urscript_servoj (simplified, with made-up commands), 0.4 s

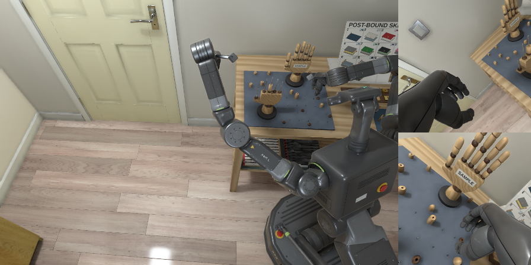R joints 146 39 -100 122 -96 98 -73, 504 -156 877, 1 0 -100, 88 -48 1, 29, tips 14 25 125, 21 69 126, 4 69 126, -12 70 122, -28 72 109. L joints 146 37 -76 38 102 -103 -27, 623 341 1103, 0 0 -100, -77 64 0, 28, tips 15 -25 124, 21 -68 125, 4 -69 125, -12 -70 122, -28 -72 109. Torso joints 78. Base. Camera -137 720 1917, 53 -20 -83, -41 -91 -4
right: servoj([2.5478, 0.6780, -1.7459, 2.1262, -1.6732, 1.7188, -1.2752])
right: rq_move(178)
right: set_thumb([0.014, 0.025, 0.125])
right: set_index([0.021, 0.069, 0.126])
right: set_middle([0.004, 0.069, 0.126])
right: set_ring([-0.012, 0.070, 0.122])
right: set_little([-0.028, 0.072, 0.109])
left: servoj([2.5552, 0.6375, -1.3306, 0.6631, 1.7854, -1.7933, -0.4777])
left: rq_move(180)
left: set_thumb([0.015, -0.025, 0.124])
left: set_index([0.021, -0.068, 0.125])
left: set_middle([0.004, -0.069, 0.125])
left: set_ring([-0.012, -0.070, 0.122])
left: set_little([-0.028, -0.072, 0.109])
set_torso([0.078])
set_base([0.000, 0.000, 0.0000])

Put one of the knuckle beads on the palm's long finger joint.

right: servoj([2.4771, 0.8098, -1.8344, 2.2256, -1.8019, 1.6863, -1.2442])
right: rq_move(177)
right: set_thumb([0.015, 0.024, 0.125])
left: servoj([2.5565, 0.6366, -1.3307, 0.6614, 1.7849, -1.7940, -0.4785])
left: rq_move(178)
left: set_little([-0.027, -0.072, 0.109])
set_base([0.000, 0.000, -0.0001])
